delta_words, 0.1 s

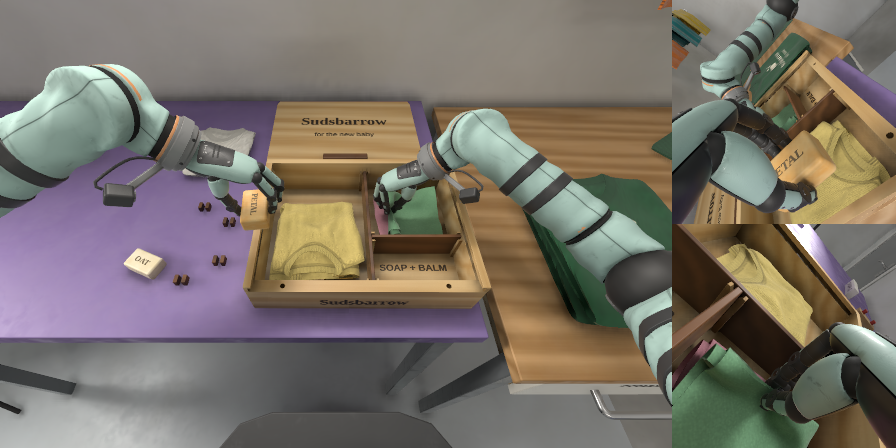R 103 469 380, -8 100 1, -99 -8 6, 0, tips 13 29 105, 18 40 105, 6 42 106. L -115 345 281, 14 99 2, -99 14 -9, 33, tips 13 -15 105, 18 -60 105, 3 -61 105. Base. Head 0 45. Camera 515, 0 81 59, 100 0 0

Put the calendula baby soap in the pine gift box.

R left 1 down 4 tipaway 0t504530486i497483491m498489494 L right 0 close 15t501482497i499511497m500506498 B500500500 E500500
